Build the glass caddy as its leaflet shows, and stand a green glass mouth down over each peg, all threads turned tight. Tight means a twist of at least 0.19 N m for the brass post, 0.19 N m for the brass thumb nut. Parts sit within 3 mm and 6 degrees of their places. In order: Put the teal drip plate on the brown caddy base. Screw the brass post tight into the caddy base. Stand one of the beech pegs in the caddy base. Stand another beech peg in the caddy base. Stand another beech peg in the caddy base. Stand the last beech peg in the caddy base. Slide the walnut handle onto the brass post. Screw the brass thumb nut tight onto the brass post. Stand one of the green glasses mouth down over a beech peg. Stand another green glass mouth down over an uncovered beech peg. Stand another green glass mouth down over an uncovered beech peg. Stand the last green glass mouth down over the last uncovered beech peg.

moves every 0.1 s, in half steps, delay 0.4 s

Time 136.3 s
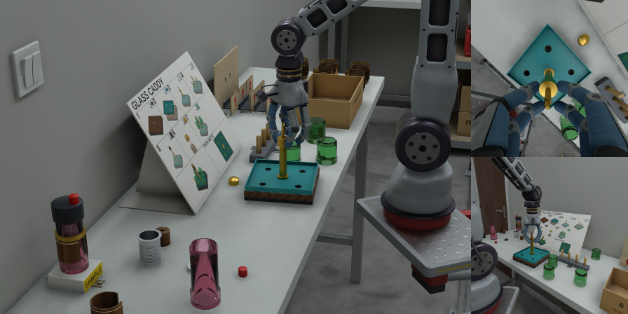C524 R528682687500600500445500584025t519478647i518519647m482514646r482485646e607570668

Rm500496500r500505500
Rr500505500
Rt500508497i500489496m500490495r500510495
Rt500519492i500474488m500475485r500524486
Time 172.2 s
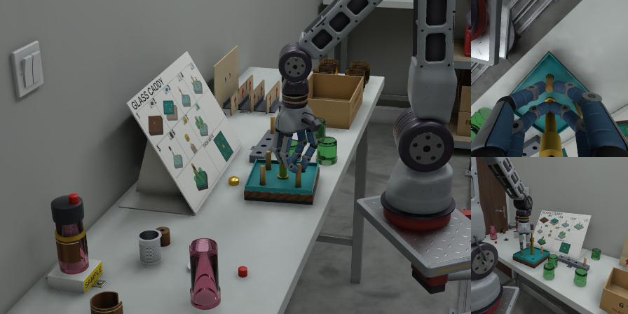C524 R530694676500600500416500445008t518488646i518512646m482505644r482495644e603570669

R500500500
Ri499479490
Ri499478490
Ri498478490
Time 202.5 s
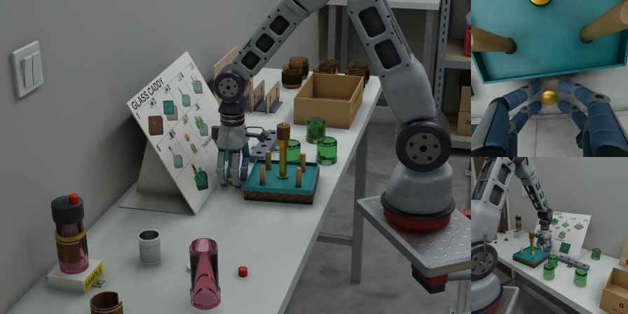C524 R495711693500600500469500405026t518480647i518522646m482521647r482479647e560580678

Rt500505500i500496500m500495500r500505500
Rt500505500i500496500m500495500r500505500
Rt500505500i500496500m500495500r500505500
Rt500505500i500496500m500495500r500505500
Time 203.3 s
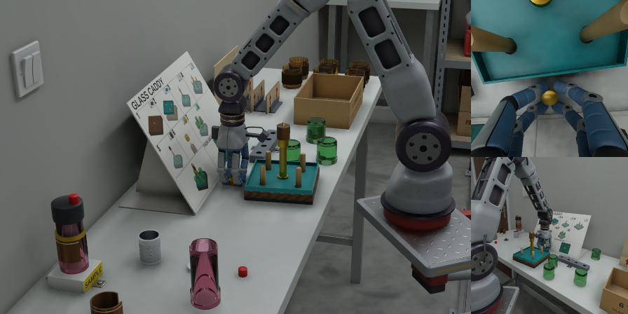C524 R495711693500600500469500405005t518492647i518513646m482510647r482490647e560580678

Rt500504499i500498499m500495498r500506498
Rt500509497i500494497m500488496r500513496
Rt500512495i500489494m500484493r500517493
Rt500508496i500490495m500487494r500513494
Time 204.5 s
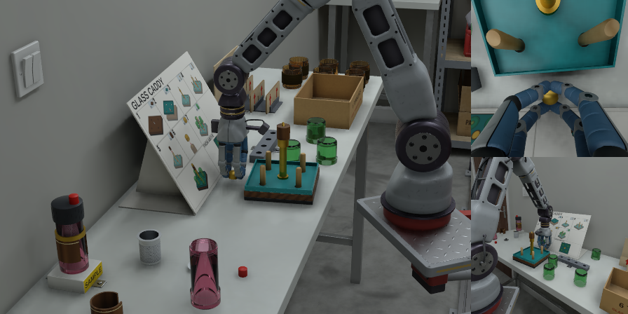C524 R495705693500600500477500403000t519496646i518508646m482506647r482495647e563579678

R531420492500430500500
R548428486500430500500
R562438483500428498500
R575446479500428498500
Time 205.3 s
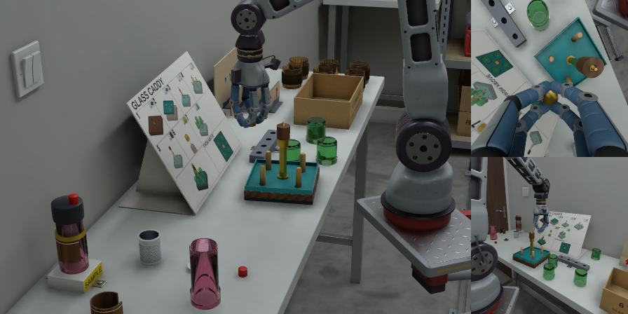C524 R507669690500600500569500428000t519496646i518507646m482506647r482495647e591571672

R523518493500488500500
R507518496500496500500
hold
hold
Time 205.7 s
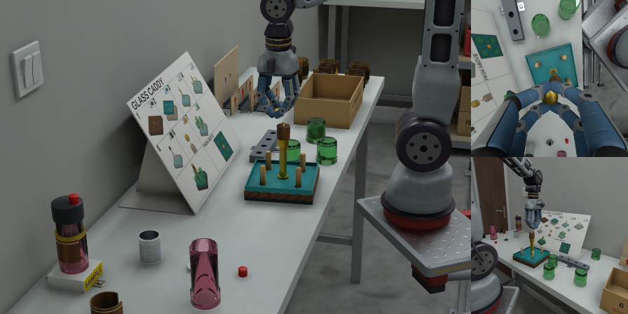C524 R523663685500600500591500459000t519496646i518507646m482506647r482495647e610570668

R500500500
R500504500
R498508500
R498512500
R500512500
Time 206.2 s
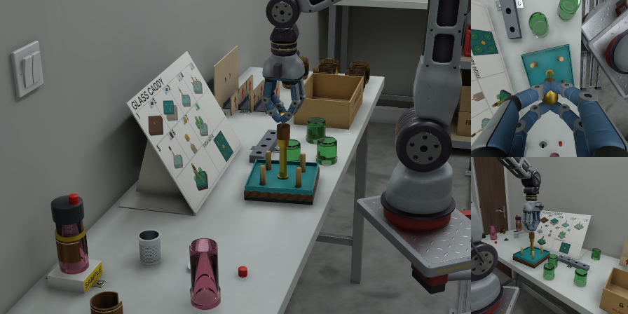C524 R524665685500600500592500462000t519496646i518507646m482506647r482495647e612570667

R502510500t500508496i500488495m500485493r500515493
R500510500t500507497i500490496m500487494r500512494
Ri500489495r500513494
R500498500t500509495i500487493m500484492r500516492
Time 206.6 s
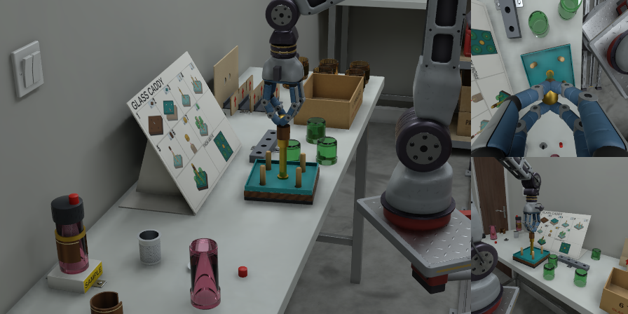C524 R524667685500600500592500462000t519496646i518507646m482506647r482495647e611570667

hold
Ri500487494
hold
Rt499509496
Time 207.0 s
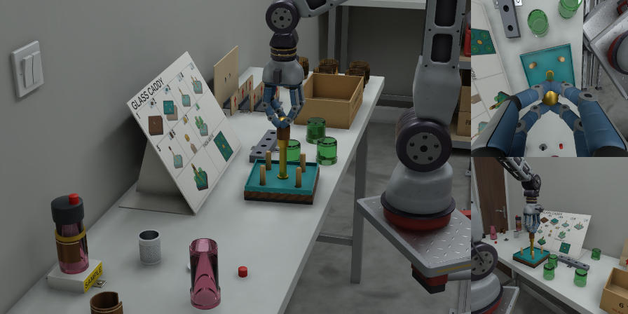C524 R524669685500600500592500462000t519496646i518507646m482506647r482495647e611570668

hold
R500498500500502500500t499512494i500483492m500480490r500520490
R500498500500510500500i500483491m500479489r500520489
R500498500500522500500
R500498500500538500500i500483491
R500498500500558500500
R500498500500584500500
R500500500500602500500
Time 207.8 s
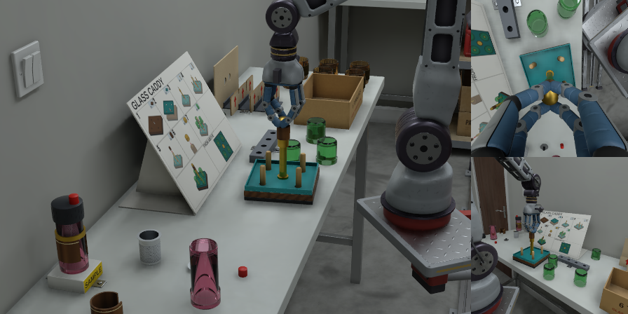C524 R524668685500600500591500459000t519496646i518507646m482506647r482495647e611570668

R500500500500608500500
R500498500500608500500
R500498500500608498500
R500498500500610500500
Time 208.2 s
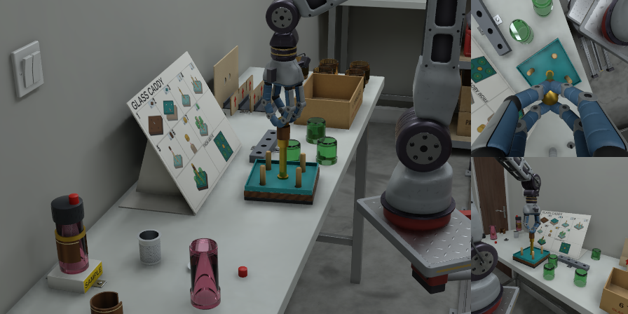C524 R524668685500600500566500425000t519496646i518507646m482506647r482495647e611570667

R500500500500610500500
R500500500498608500500
R500498500498608500500
R500498500500610500500t500511494i500485492m500481490r500518490
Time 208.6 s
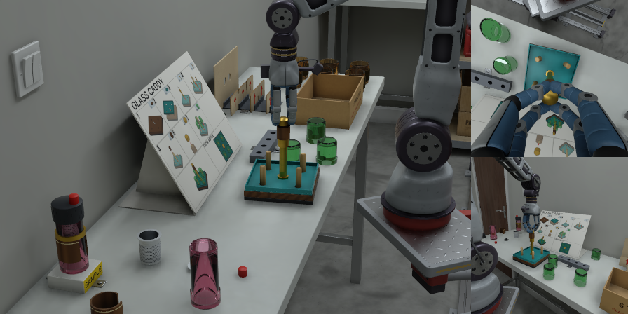C524 R524669685500600500493500400000t519496646i518507646m482506647r482495647e611570668

R500498500500610500500t500512494i500484492m500480490r500519490
R500500500500608500500i500483491m500479489r500520489
R500500500500608500500
R498498500500608500500
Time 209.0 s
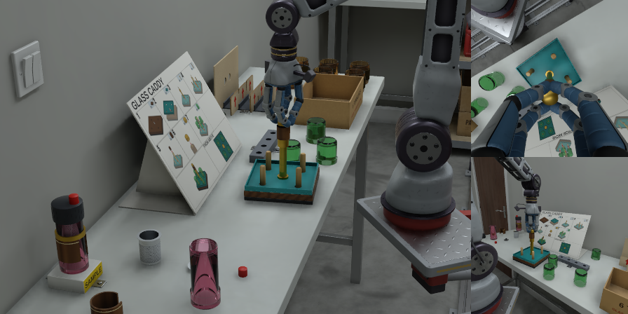C524 R525669685500600500423500436000t519496646i518507646m482506647r482495647e611570667

R498498500500610500500
R500500502500610500500
R500500502500608500500
R500498500500608500500
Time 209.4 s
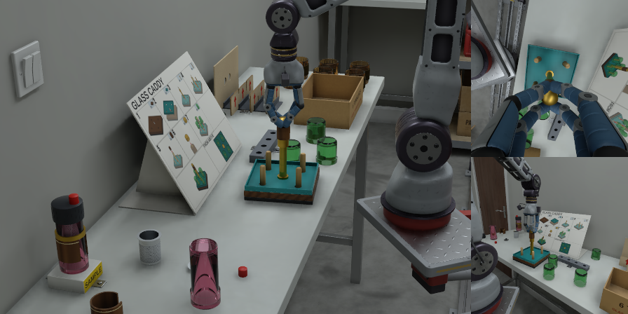C524 R525669685500600500401500511000t519496646i518507646m482506647r482495647e611570668

R500498500500610500500
R500500502500610500500
R500500502500608500500
R500498502500608500500
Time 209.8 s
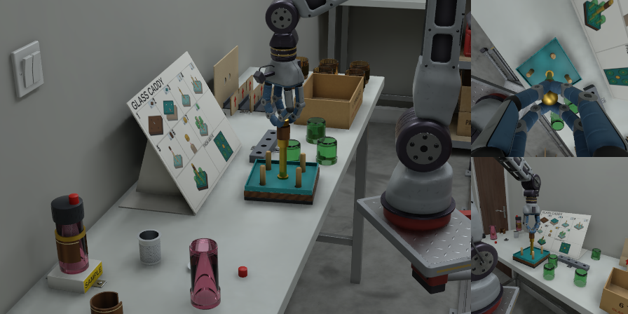C524 R524669685500600500438500579000t519496646i518507645m482505647r482495647e611570668

R500498502500610500500
R500500500500610500500
R500500500500608500500
R500498502500608500500
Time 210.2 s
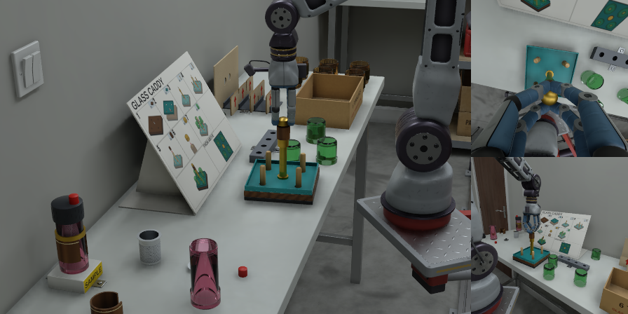C524 R524669685500600500514500599000t519496646i518507645m482505646r482495647e611570668

R500498502500608500500
R500500502500592500500
R500500500500552500500
hold
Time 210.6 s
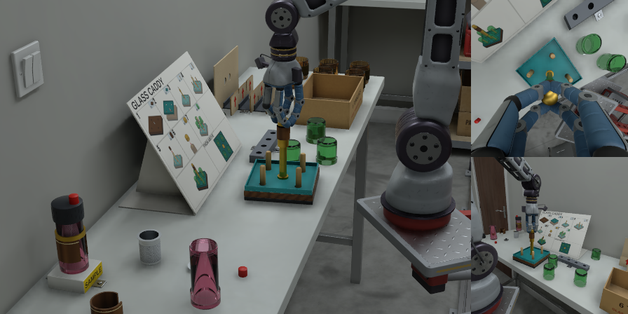C524 R524669685500600500581500559000t519496646i518507645m482505647r482495647e611570668

R500498502
hold
Rt499511494i500484492m500481490r500519490
R500500500500494500500t499504497i500492496m500490494r500510494
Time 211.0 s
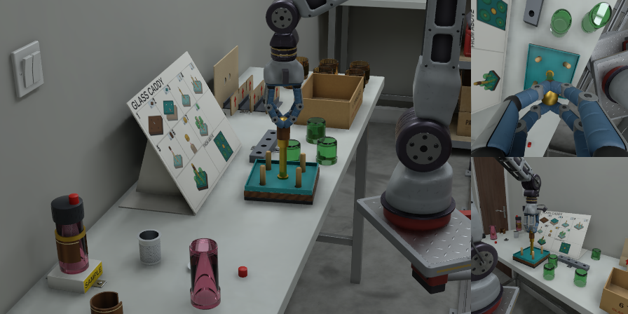C524 R524669685500600499600500500000t519496646i518507645m482505647r482495647e611570667

R500500500500488500500t499494500i500503500m500503499r500497499
R500498502502480500500t500489501i500508501m500509500r500490500
R500498502502468500500
R500498500500452500500t500493501m500508501r500492501
R500500500500434500500t500498500
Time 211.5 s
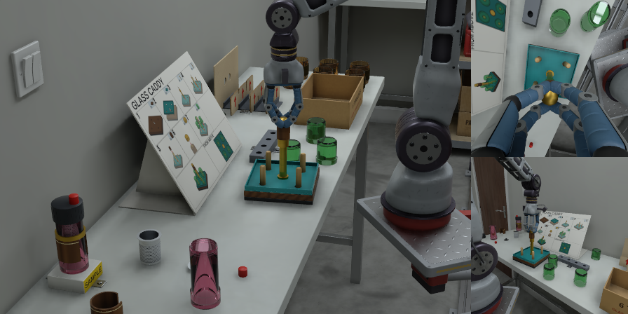C524 R524669685500600499600500501000t519496646i518507645m482506647r482495647e611570667

R500500500500414500500m500501500r500499500
R500500500500400500500
R500500500500394500500
R500500500500392500500
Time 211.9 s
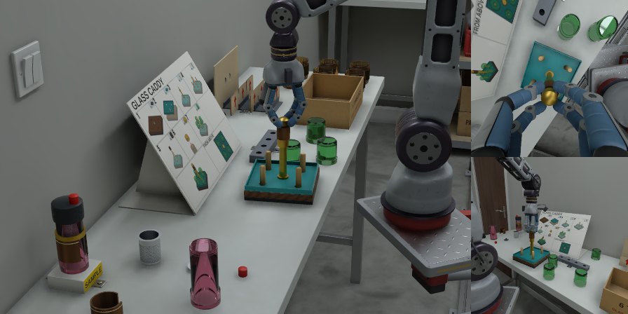C524 R524668685500600500597500524013t519485647i518514646m482514646r482486647e611570668

R500500500500392500500
R500500500500394500500
R500500500500394500500
R500500500500394500500
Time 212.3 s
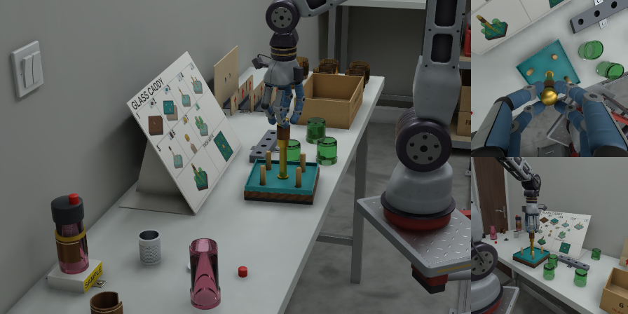C524 R524668685500600500559500581014t519485647i518515647m482515647r482485647e611570668

R500500500500394500500
R500500500500394500500
R500498500500394500500
R500498500500392500500
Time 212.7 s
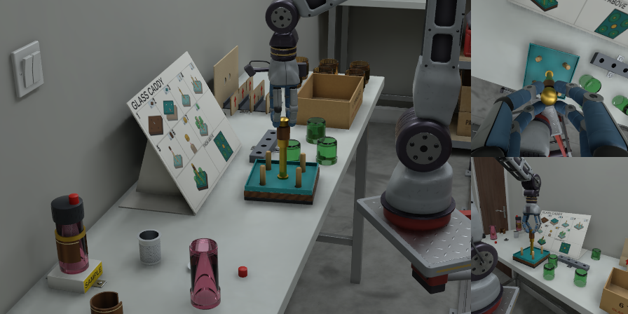C524 R524668685500600500484500599014t519485647i518515647m482515647r482485647e611570668

R500500500500392500500
R500500500500394500500
R500500500500394500500
R500500500500394500500
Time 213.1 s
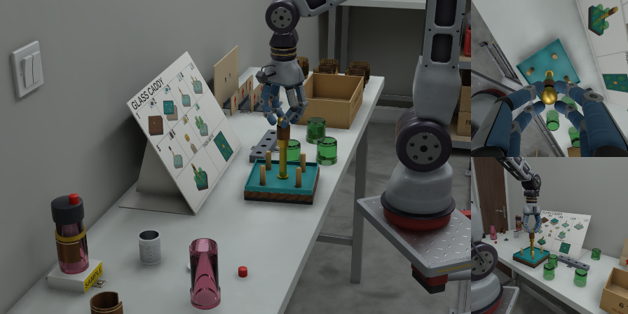C524 R524668685500600500419500558014t519485647i518515647m482515647r482485647e611570668

R500500500500394500500
R500500500500394500500
R500500500500394500500
R500500500500392500500
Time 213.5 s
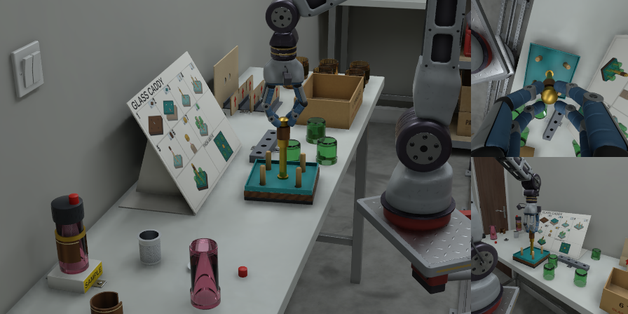C524 R524668685500600500401500483014t519485647i518515647m482515647r482485647e611570668

R500498500500392500500
R500498500500394500500
R500500500500394500500
R500500500500394500500
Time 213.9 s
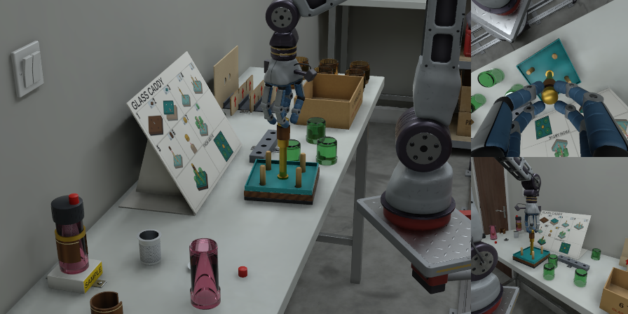C524 R524668685500600500442500419014t519485647i518515647m482515647r482485647e611570667

R500500500500394502500
R500500500500394502500
R500500500500392500500
R500500500502408500500
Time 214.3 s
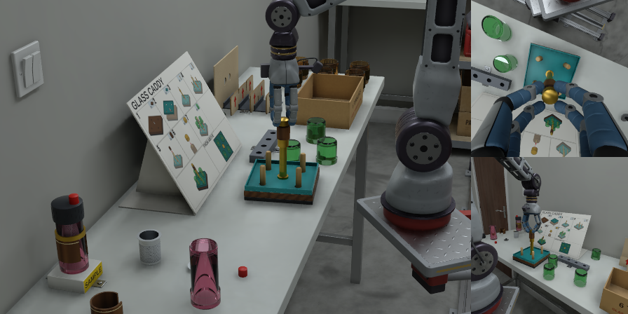C524 R524668685500600500517500401014t519485647i518515647m482515647r482485647e611570668

R500500500500450500500
hold
R500500500
hold
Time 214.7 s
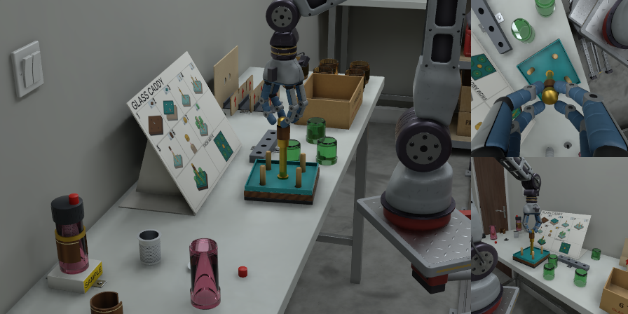C524 R524668685500600500582500442014t519485647i518515647m482515647r482485647e611570667

Rt500503500i500497500m500497500r500503500
R500500500500502500500t500505500i500495500m500495500r500505500
R500500500500504500500t500505500m500495500r500505500
R500500500500508500500t500505500i500495500m500495500r500505500
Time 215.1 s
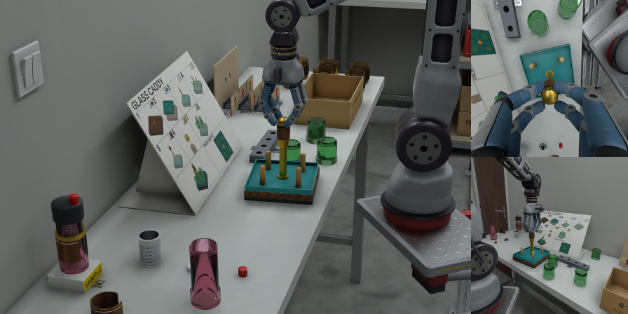C524 R524668685500600500592500462014t519485647i518515647m482515647r482485647e611570667

R500500500500512500500t500505500i500495500m500495500r500505500
R500500500500518500500t500505500i500495500m500499500r500506500
R500500500500528500500t500501499i500498499m500497499r500503499
R500500500500546500500t500507497i500490496m500488495r500511495
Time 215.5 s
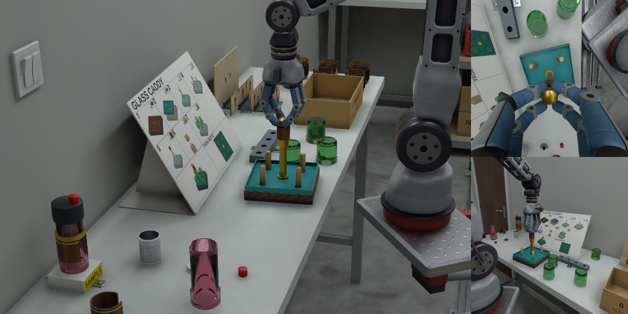C524 R524668685500600500592500460005t519490647i518511647m482511647r482489647e611570667

R500500500500566500500t500511495i500485493m500482492r500516492
R500500500500586500500
R500500500500600500500
R500500500500606500500
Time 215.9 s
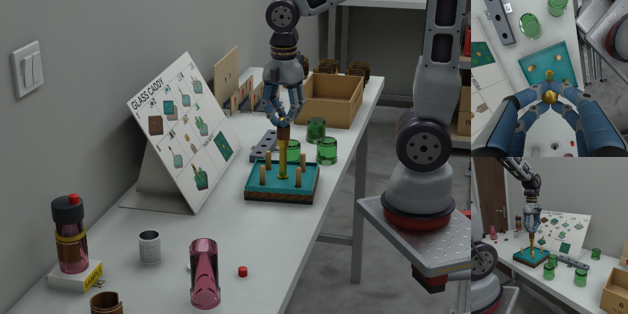C524 R524668685500600500583500444000t519493647i518507647m482509647r482493647e611570667

R500500500500606500500t500510495i500484493m500485493r500515493
R500500500500606500500t500512494i500482491m500483491r500517491
R500498500500608498500t500513493i500481490m500481490r500519490
R500500500500608498500
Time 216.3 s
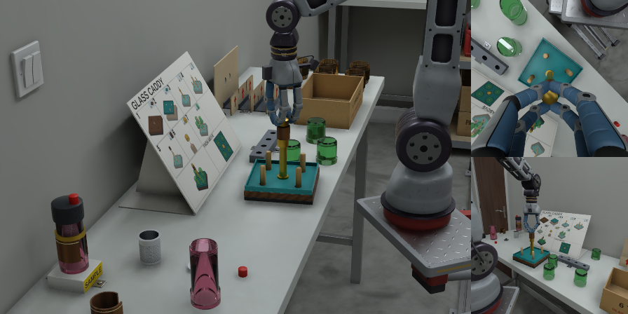C524 R524668685500600500532500405000t519495646i518506646m482506646r482494646e611570667

R500500500500608500500
R500500500500606500500
R500500500500606500500
R500500502500608500500t499511494i500483491m500483491r500517491
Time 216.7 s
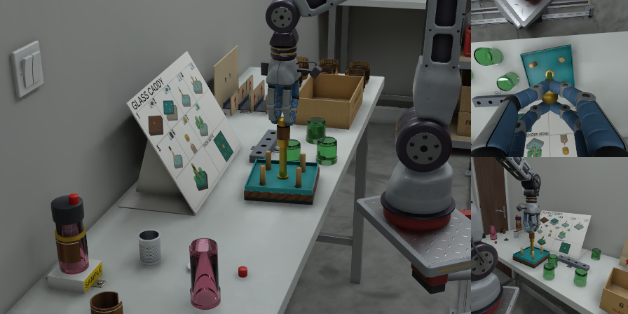C524 R524668685500600500455500410000t519495646i518506646m482506646r482495646e611570668

R500498502500608500500t499512494i500482491m500482491
R500498500500606500500t499513494i500481490m500481490r500518490
R500500500500606500500
R500500500500608500500t500512494i500483491m500483491r500517491
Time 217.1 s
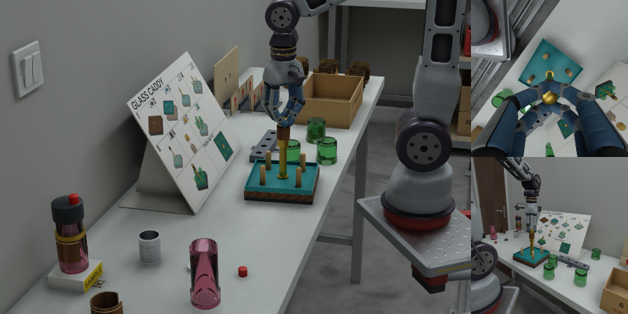C524 R524668685500600500405500468000t519495646i518506646m482506646r482495646e611570668

R500500502500608500500t500509496i500487494m500487494r500513494
R500500502500606500500t500510495i500485492m500485493r500515493
R500500500500606500500t499512494i500483491m500483491r500517491
R500500500500608500500t499513493i500481490m500481490r500519490
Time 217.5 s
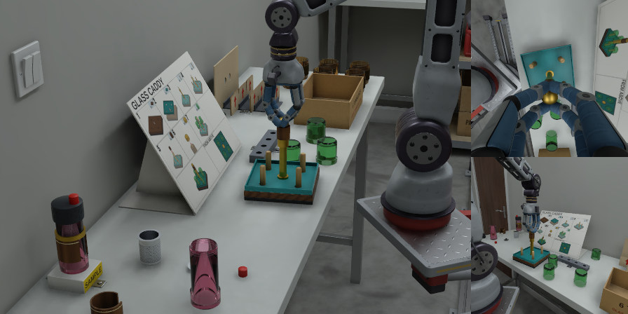C524 R524668685500600500411500545000t519495646i518506646m482506646r482495646e611570668

R500500500500608500500
R500500502500606500500t500513493
R500500502500606500500
R500500500500608500500
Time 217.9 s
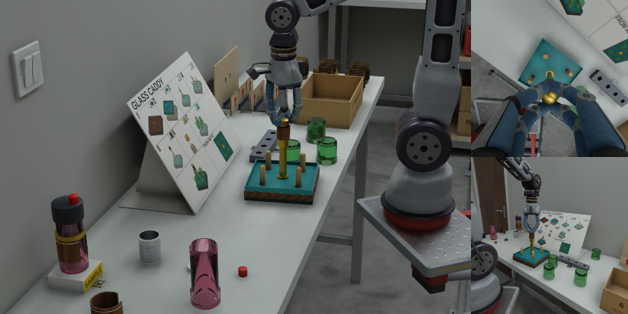C524 R524668685500600500469500595000t519495646i518506646m482506646r482495646e611570668

R500500500500608500500
R500500500500606500500
R500500502500606500500
R500500502500606498500t499512494i500483491m500483491r500517491
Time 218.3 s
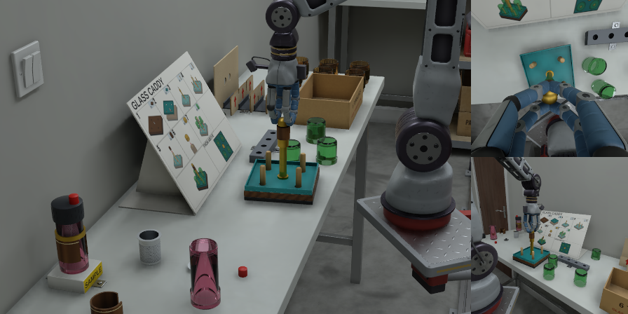C524 R524668685500600500546500589000t519495646i518505646m482505646r482495646e611570667

R500498500500590498500t500510495i500486493m500486493r500514493
R500500500500552500500t500511495i500484492m500484492r500516492
Rt500510495i500485492m500485493r500515492
Rt499509496i500487494m500487494r500513494
